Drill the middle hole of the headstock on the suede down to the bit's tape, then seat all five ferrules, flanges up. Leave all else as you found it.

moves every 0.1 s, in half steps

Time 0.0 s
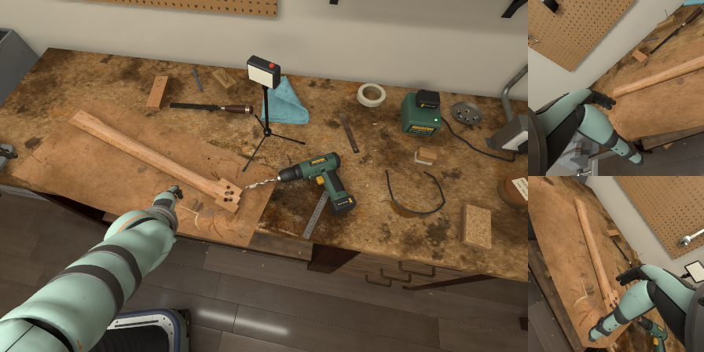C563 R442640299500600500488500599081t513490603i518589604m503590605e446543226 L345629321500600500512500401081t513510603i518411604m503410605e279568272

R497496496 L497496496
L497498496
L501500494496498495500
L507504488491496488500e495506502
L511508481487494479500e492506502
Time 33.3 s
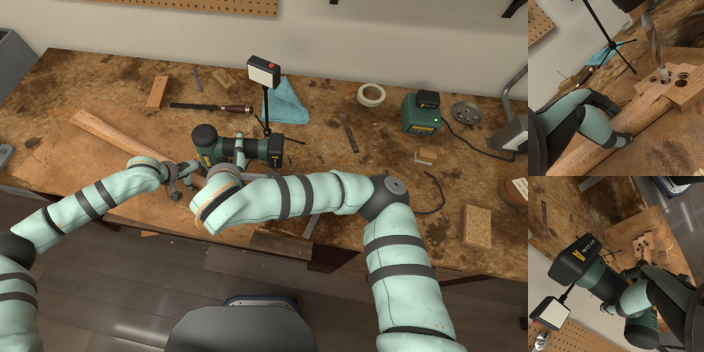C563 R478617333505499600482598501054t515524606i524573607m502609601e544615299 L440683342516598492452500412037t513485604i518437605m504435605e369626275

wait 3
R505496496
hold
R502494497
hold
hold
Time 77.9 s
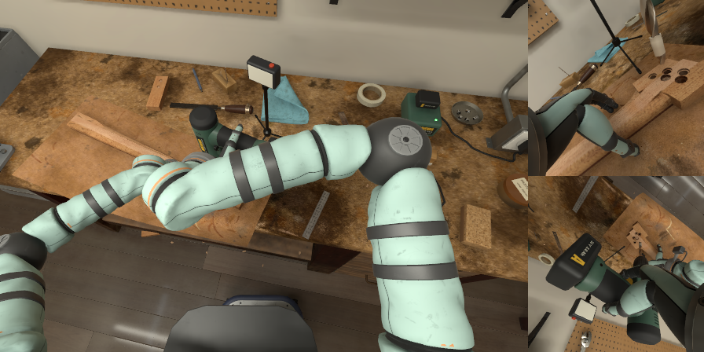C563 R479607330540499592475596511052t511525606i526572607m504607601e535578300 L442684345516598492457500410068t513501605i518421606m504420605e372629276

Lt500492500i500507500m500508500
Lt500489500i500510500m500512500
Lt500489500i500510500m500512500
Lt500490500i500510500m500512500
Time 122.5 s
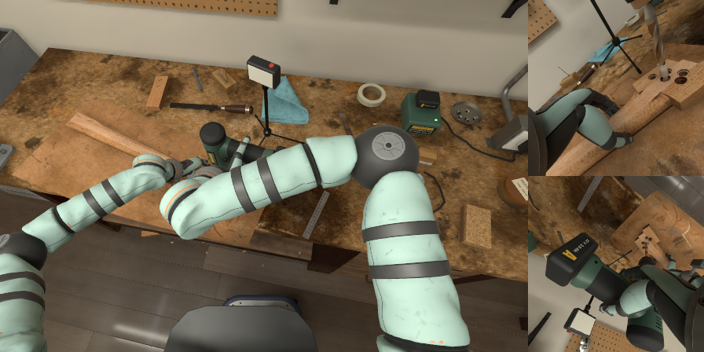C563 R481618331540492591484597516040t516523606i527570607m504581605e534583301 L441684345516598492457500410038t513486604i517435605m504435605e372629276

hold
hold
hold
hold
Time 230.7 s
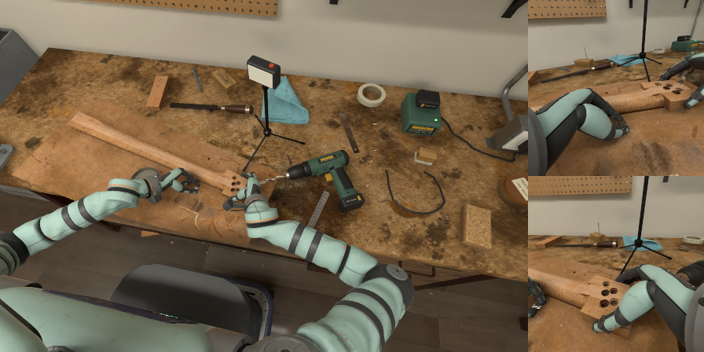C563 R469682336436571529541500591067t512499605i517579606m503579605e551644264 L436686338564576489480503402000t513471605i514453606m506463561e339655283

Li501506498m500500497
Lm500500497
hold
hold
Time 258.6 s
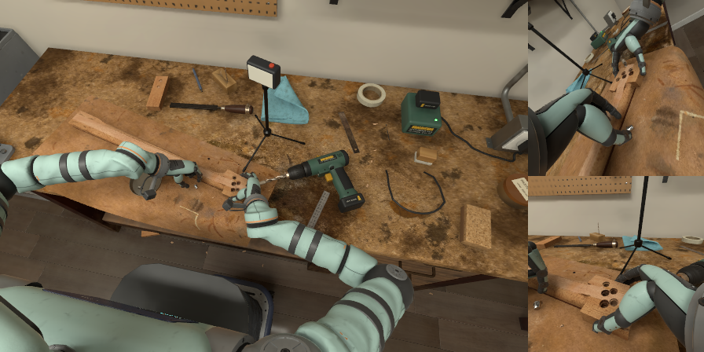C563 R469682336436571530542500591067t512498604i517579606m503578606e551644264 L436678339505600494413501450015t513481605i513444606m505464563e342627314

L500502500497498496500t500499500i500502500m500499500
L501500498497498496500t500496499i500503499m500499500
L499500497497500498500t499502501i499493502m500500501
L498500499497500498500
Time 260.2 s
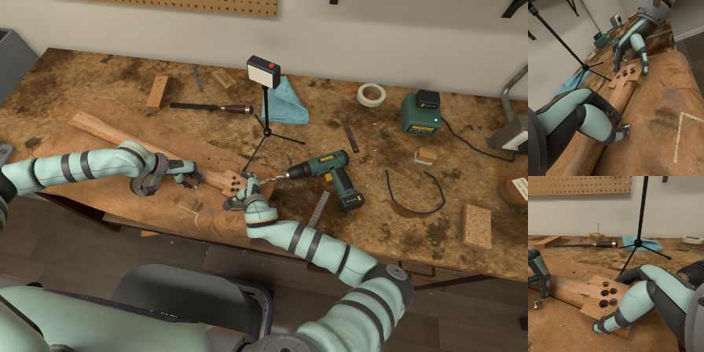C563 R469682336436571530542500591067t512498604i518578606m503578605e551644264 L436682340513598484415502448008t513476605i513446606m505464563e341628312

L500502496500512500500
L500508496500524500500
L502510497500518500500
L501506498
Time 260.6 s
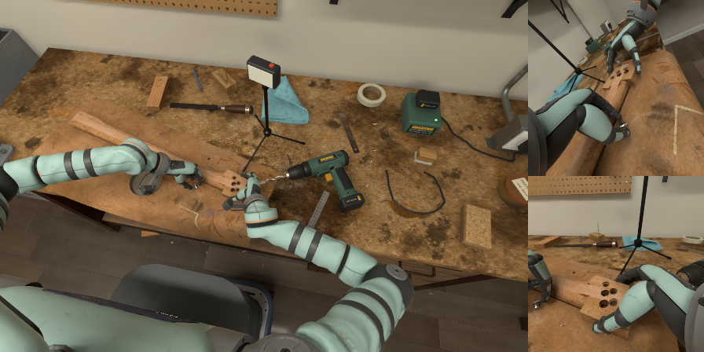C563 R469682336436571530542500591067t512498605i518578606m503578605e551644264 L436684339511598482409502458008t513476605i513446606m505464563e342628313

L499504497
hold
hold
hold
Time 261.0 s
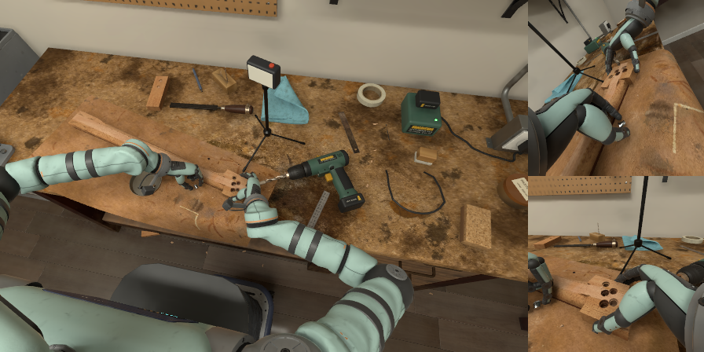C563 R469682336436571530542500591067t512498605i518578606m503578605e551644264 L436685339511598482409502458008t513476605i513446606m505464563e343628313

Lt500494500i500506500
hold
Lt500494500i501507500
Lt500495500i501507500
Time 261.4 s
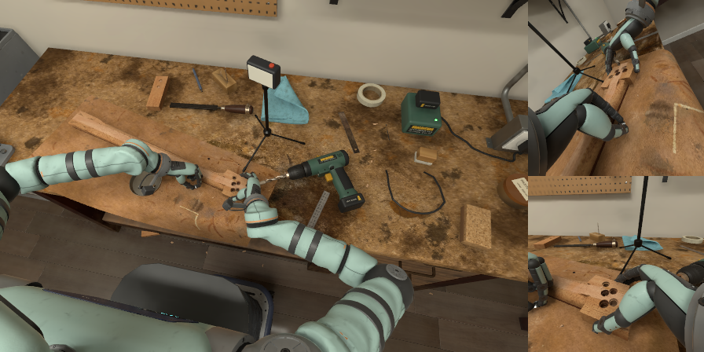C563 R469682336436571530542500591067t512498605i518578606m503578605e551644264 L436685339511598482409502458000t513470605i513452606m505464562e343628313

Lt500495500
Lt501496499i501505498m500500499
Rt500525500i499481500 Lt501496498i501505498m500500498
Lm500500497
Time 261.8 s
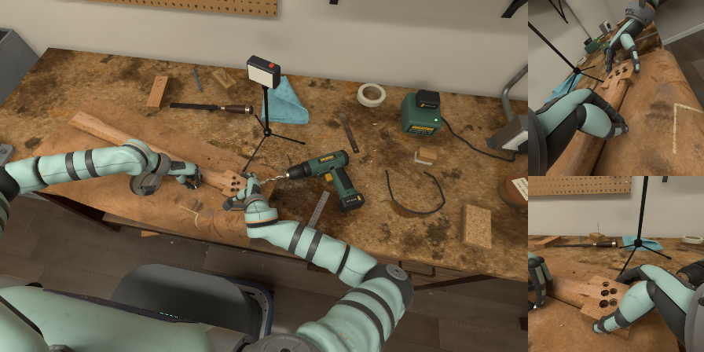C563 R469682336436571530542500591067t512498605i517578606m503578605e550644264 L436684339511598482409502458000t513469605i514455605m505464561e343628313

Lt500496498i500503499
Lm500500498
hold
hold
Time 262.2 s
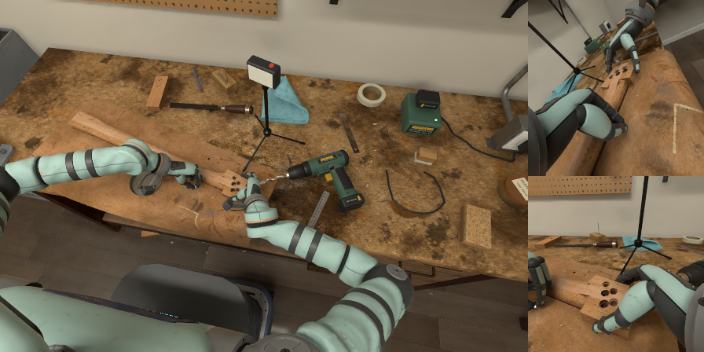C563 R469682336436571530542500591067t512498605i517578606m503578605e551644264 L436684339511598482409502458000t513469604i514455605m505464559e343628313

Lm500500498
hold
hold
L499502497t500498500
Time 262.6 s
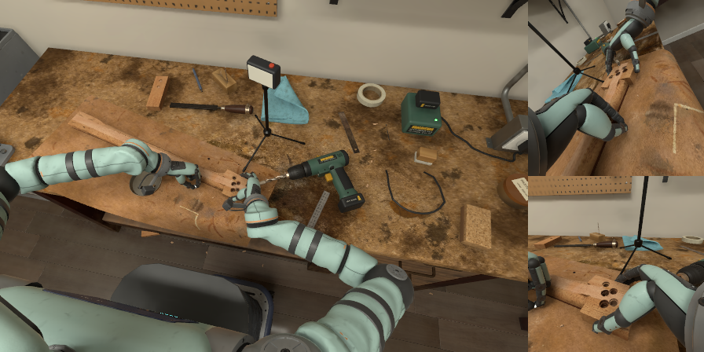C563 R469682336436571530542500591067t512498605i517578606m503578605e551644264 L436684339511598482409502458000t513469604i514455605m505464557e343628313

L499504497i500502499m500500501
hold
Lt500498499
Lm500500501
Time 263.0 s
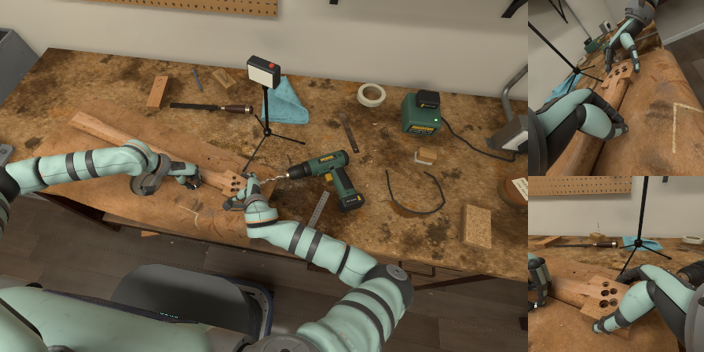C563 R469682336436571530542500591067t512498605i517578606m503578605e551644264 L436685339511598482409503458000t513470604i514454605m505464558e343628313

Li500502499
hold
Li500501500m500500501
hold
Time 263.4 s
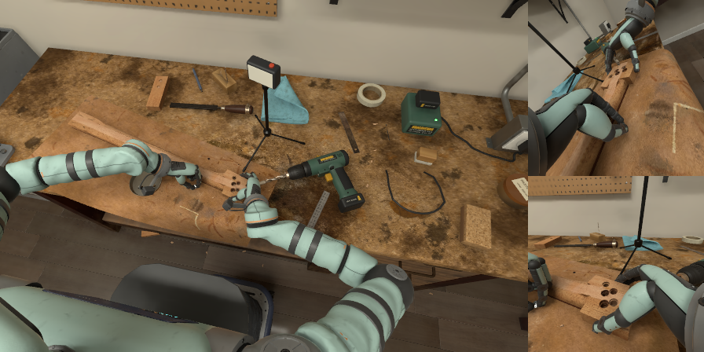C563 R469682336436571530542500591067t512498605i517578606m503578605e551644264 L436685339511598482409502458000t513470604i514454605m505464559e343628313

L499502497t500498500
L501504498
hold
L498502499i501504499
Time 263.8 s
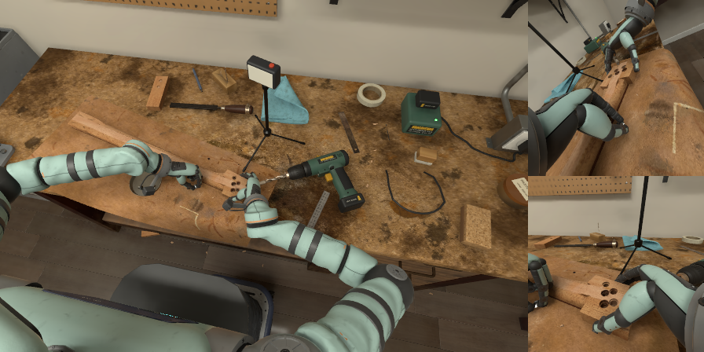C563 R469682336436571530542500591067t512498605i517578606m503578605e551644264 L436685339511598482409502458000t513471605i513453606m505464559e343629313

hold
L499502497
hold
hold
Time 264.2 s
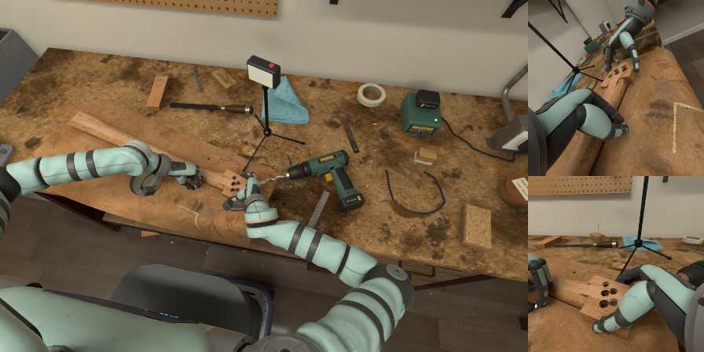C563 R469682336436571530542500591067t512498605i517578606m503578605e551644264 L436685339511598482409502458000t513471605i514453606m505464559e343629313

L499504497
L499506497
hold
hold
hold
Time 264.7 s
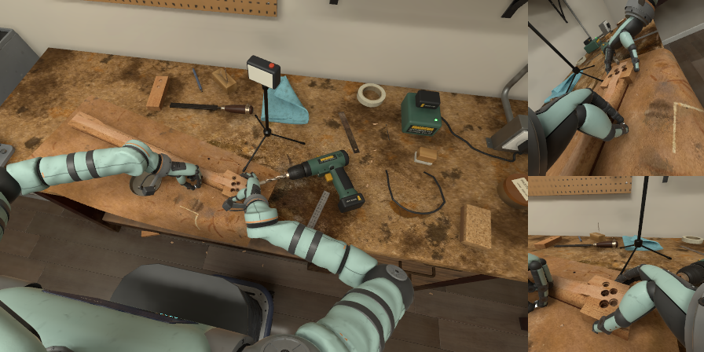C563 R469682336436571530542500591067t512498605i517578606m503578605e551644264 L436685339511598482409502458000t513471605i514453606m505464559e343629313

L499502497
L499498497
L499494497
L499492497
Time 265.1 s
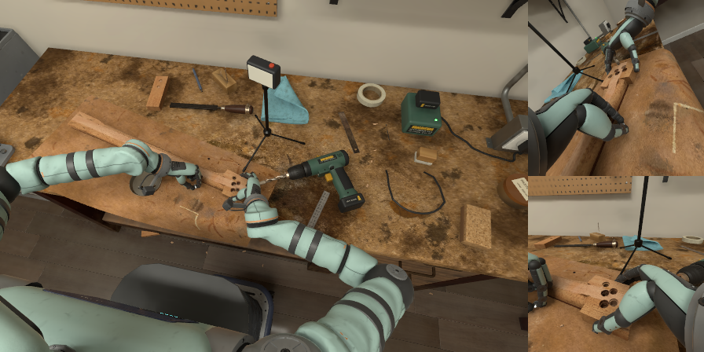C563 R469682336436571529542500591067t512498605i517578606m503578605e551644264 L436685339511598482409502458000t513471605i514454606m505464559e343628313

L499488497
L499484497
L501484498
L501486498
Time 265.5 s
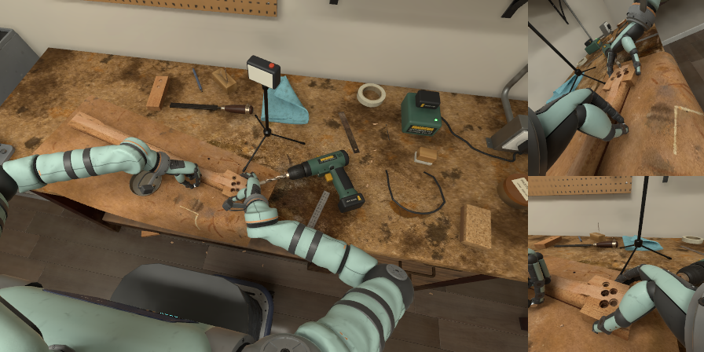C563 R469682336436571530542500591067t512498605i517578606m503578605e551644264 L436682339511598482409502458000t513471605i514454606m505464559e342627313

L501490498
hold
hold
hold
L499484497
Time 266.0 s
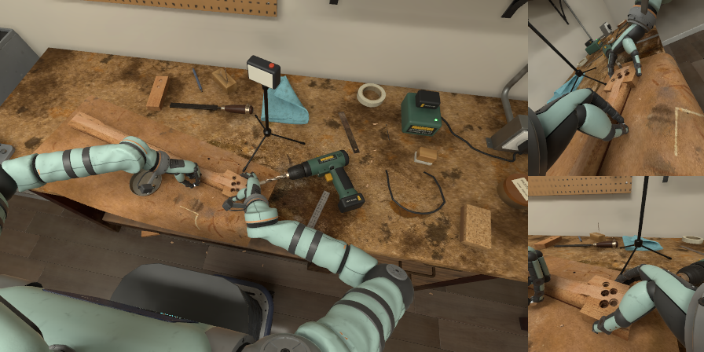C563 R469682336436571529541500591067t512498605i517578606m503578605e551644264 L436681339511598482409502458000t513471605i514454606m505464559e342627314

L499470497501502498500
L504470497506508497500
L509476496514512496500
Rt501525500i500481500m500491500 L513482493516516495500
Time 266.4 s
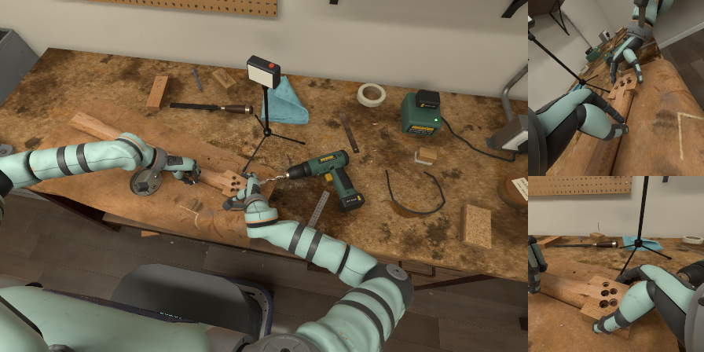C563 R469682336436571529542500591067t512498605i517578606m503578605e551644264 L438676339512599488407507464000t513471605i514454606m505464559e341624314

L515484494517518494500
L515486494520520493500
L516488493523522492500
L517488494523522492500
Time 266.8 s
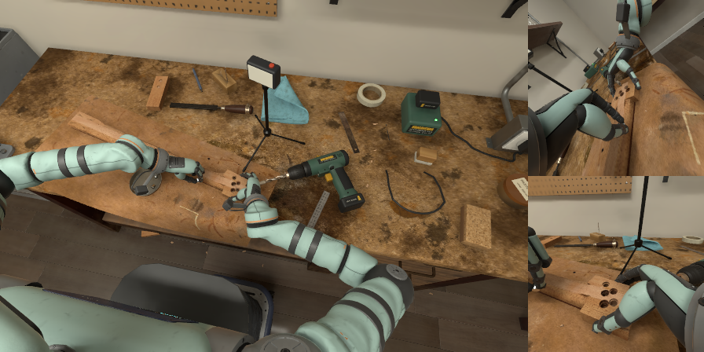C563 R469682336436571529541500591067t512498605i517578606m503578606e551644264 L441674339516599502403516481000t513471605i514454606m505464559e342625314

L516488495523522492500
L515490494523522492500
L516494493523522492500
L517496494523522492500
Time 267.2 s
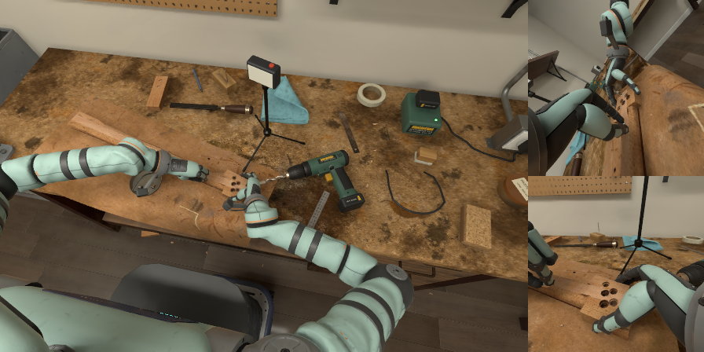C563 R469682336436571529541500591067t512498605i517578606m503578606e551644264 L445672338524596516403524502000t513471605i514454606m505464559e343627314

L516496495523522492500
L515496494523522492500
L515496494523522492500
L515498494523524492500
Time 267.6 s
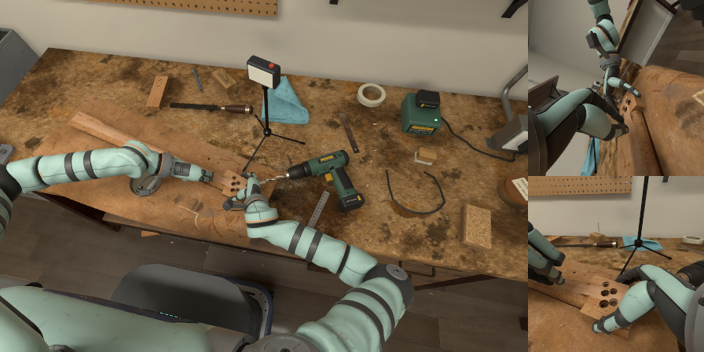C563 R469682336436571529541500591067t512498605i517578606m503578606e551644264 L449672338533591527406527523000t513471605i514454606m505464559e344628314

L516500493523524492500
L516500493523522492500
L515498494523522492500
L516498495523522492500e510502506
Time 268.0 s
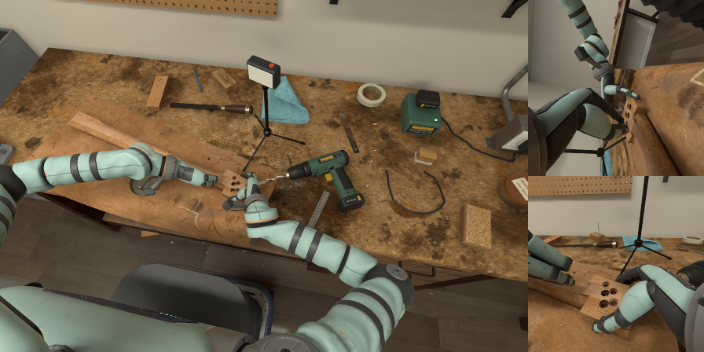C563 R469682336436571529541500591067t512498605i517578606m503578606e551644264 L453672338543583536414526544000t513471605i514454606m505464559e345629314

L516500495523522492500
L514500496525522493500
L515498494525522493500
L515500494523522492500
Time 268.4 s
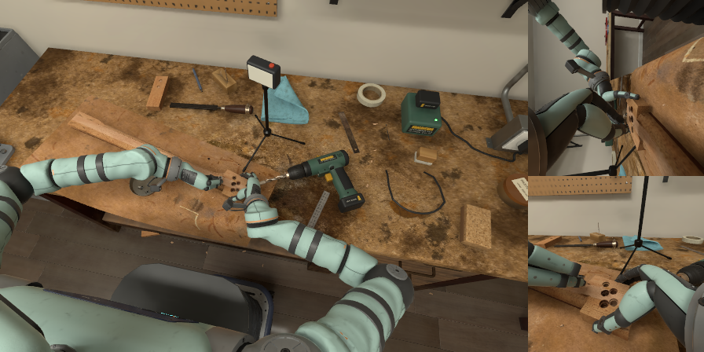C563 R469682336436571529541500591067t512498605i517578606m503578606e551644264 L457672337554573541424521562000t513471605i514454606m505464559e347632314

L515500497523522492500
L515502497523522492500
L514502496522522494500
L514502496522522494500
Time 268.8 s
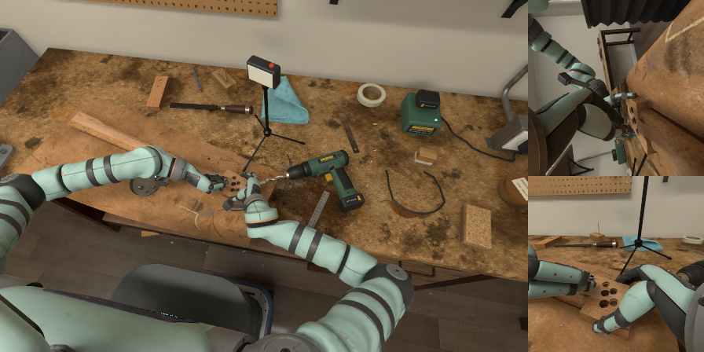C563 R469682336436571529541500591067t512498605i517578606m503578606e551644264 L460673337565563543437513577000t513471605i514454606m505464559e351638312

L514504496522520494500
L514506496520518493500
L511508497519518495500
L511512497516516495500
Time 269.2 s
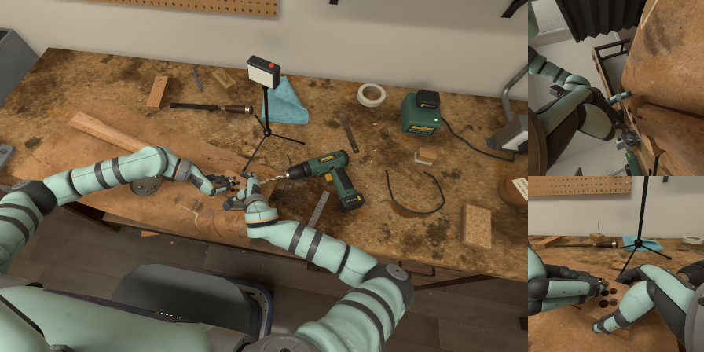C563 R469682336436571529541500591067t512498605i517578606m503578606e551644264 L464675337574553541449503586000t513471605i514454606m505464559e354643311

L508516498514512496500
L505510498508508498500
hold
L499496497
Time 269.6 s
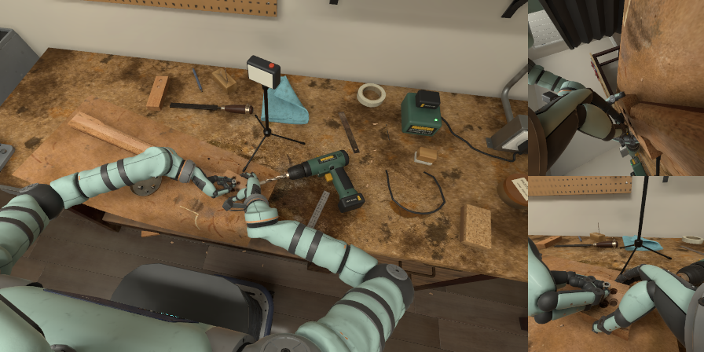C563 R469682336436571529541500591067t512498605i517578606m503578606e551644264 L465677337577550540454500589000t513471605i514454606m505464559e357645310

hold
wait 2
L498498499
L497500498
L497502498
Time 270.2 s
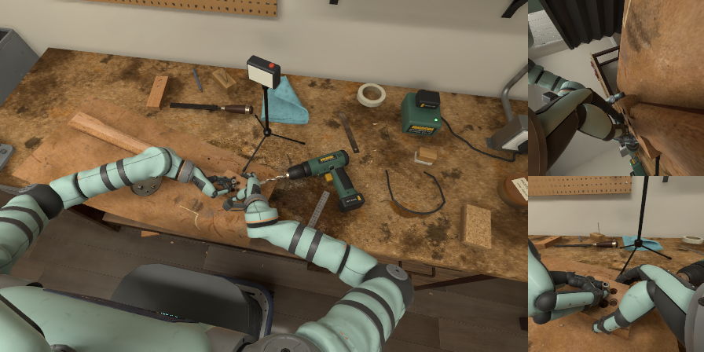C563 R469682336436571529541500591067t512498605i517578606m503578606e551644264 L464677337577550540454500589000t513471605i514454606m505464559e357645310

L498502499
L499502497
L499502497
hold
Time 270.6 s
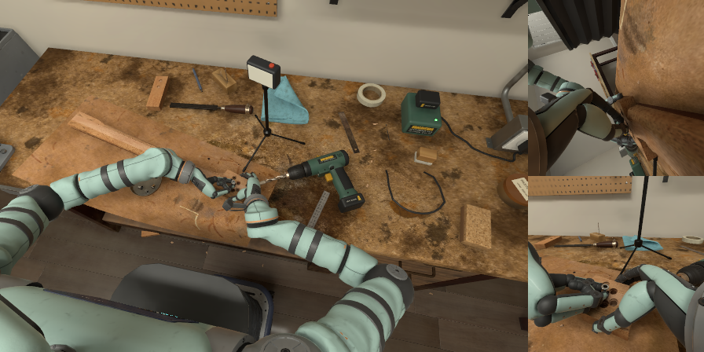C563 R469682336436571529541500591067t512498605i517578606m503578606e551644264 L464678337577550540454500589000t513471605i514454606m505464559e357646309

hold
L499498497
hold
hold
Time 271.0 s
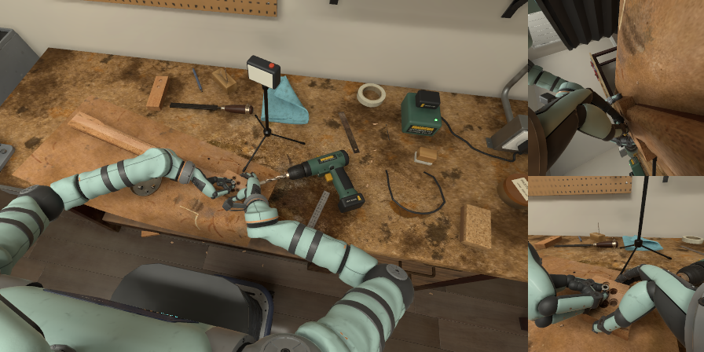C563 R469682336436571529541500591067t512498605i517578606m503578606e551644264 L464678337577550540454500589000t513471605i514454606m505464559e357646309

hold
hold
L499498497
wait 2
Li500502499
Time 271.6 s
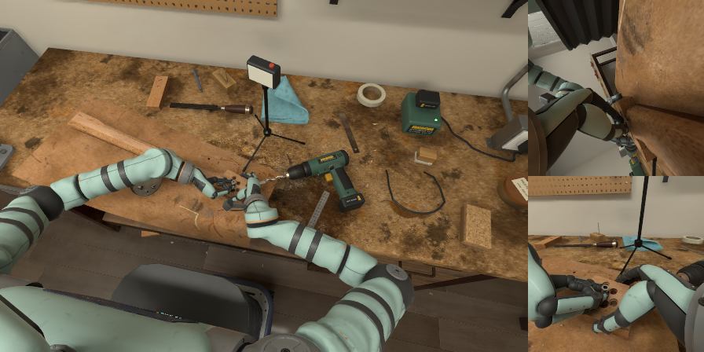C563 R469682336436571529541500591067t512498605i517578606m503578606e551644264 L464679337577550540454500589000t513471605i514454606m505464559e357646309

Lt500499500i500501500
Lt500501500i500499500
L500498500t500501500i500499500
Lt500502500i500498500
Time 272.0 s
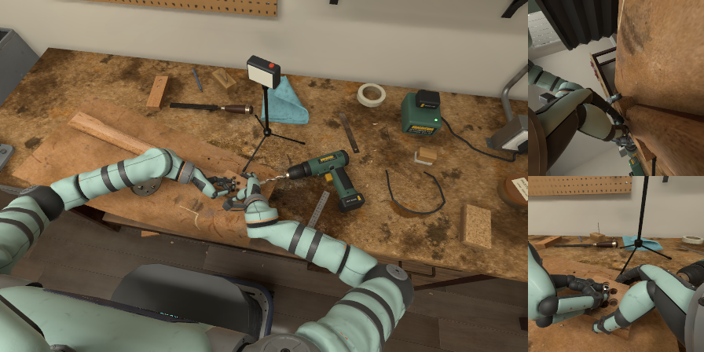C563 R469682336436571529541500591067t512498605i517578606m503578606e551644264 L464679337577550540454500589001t513472605i514453606m505464559e357646309

L499498497t500503500i500497500
Lt500506500i499492500
Li499490500m500500502
Lt500502499i499490499
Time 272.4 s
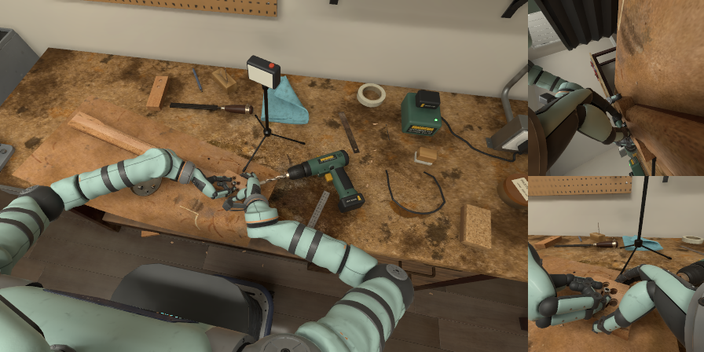C563 R469682336436571529541500591067t512498605i517578606m503578606e551644264 L464679337577550540454500589010t512477605i513445606m505464561e357646309

Li499495499m500500502
Li499500500
Li500502500
hold
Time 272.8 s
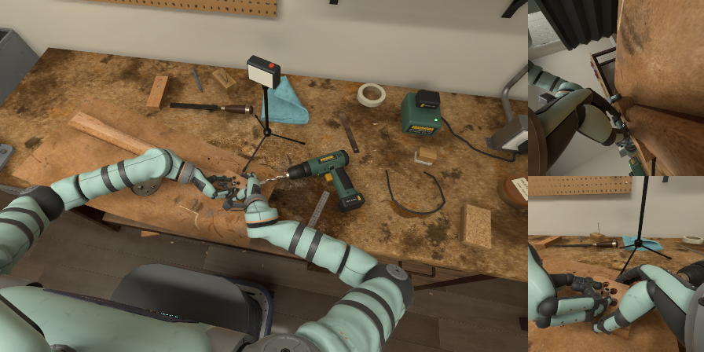C563 R469682336436571529541500591067t512498605i517578606m503578606e551644264 L464679337577550540454500589011t513477604i512443605m505464562e357646309

Li500502500
hold
L499492497
L499488497
Rt499525500m501491499 L501486498
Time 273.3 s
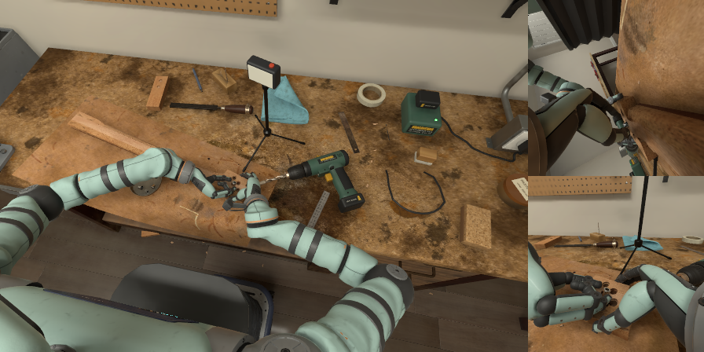C563 R469682336436571529541500591067t512498605i517578606m503578606e551644264 L464678337577550540454500589010t513477604i512444605m505464562e357646309

L501484498
L499480497
L499480497
hold
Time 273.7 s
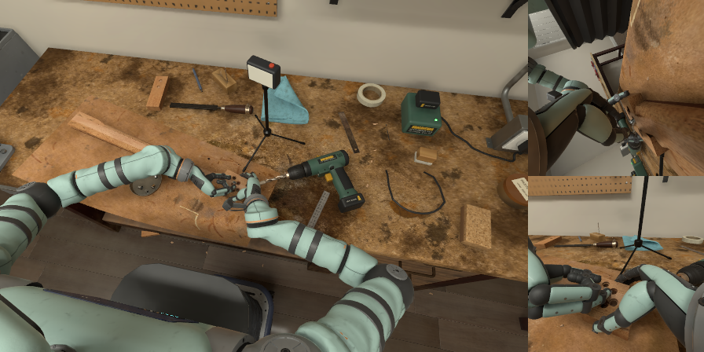C563 R469682336436571529541500591067t512498605i517578606m503578606e551644264 L464674337577550540454500589010t513477604i512444605m505464562e356644310

hold
hold
L501494498489490499500
L501492498479478500500
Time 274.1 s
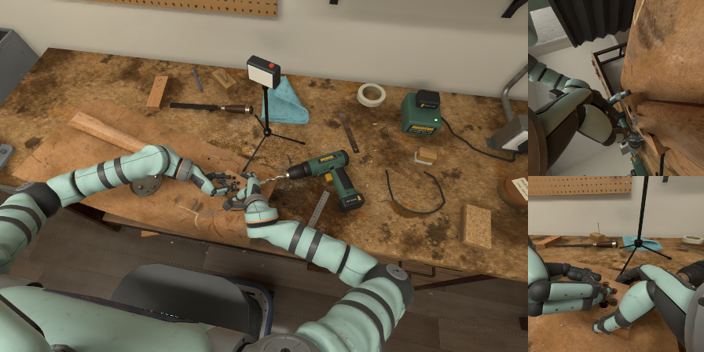C563 R469682336436571529542500591067t512498605i517578606m503578606e551644264 L464674337576551540453501588010t513477604i512444605m505464562e356644310

L501492498475474500500e491488504
L501492498475474500500e492486507
L502492497475476500500
L501492498475476500500
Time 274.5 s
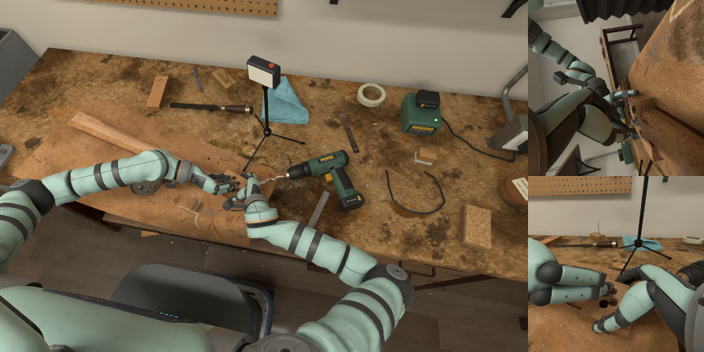C563 R469682336436571529542500591067t512498605i517578606m503578606e551644264 L465673337567560544435519574010t513477604i512444605m505464562e354642311

L501492498475474500500
L501494498475474500500
L501494498475474500500
L504492497474476501500
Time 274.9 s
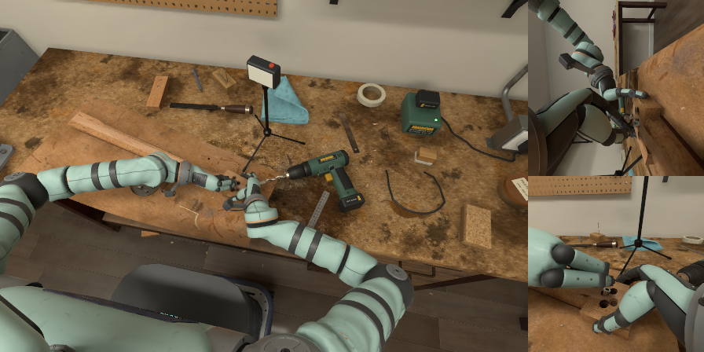C563 R469682336436571530542500591067t512498605i517578606m503578606e551644264 L465673338558568544422532554010t513477604i512444605m505464562e352637314

L504492497474476501500
L502494497475474500500
L501494498475474500500
L500494500475474500500
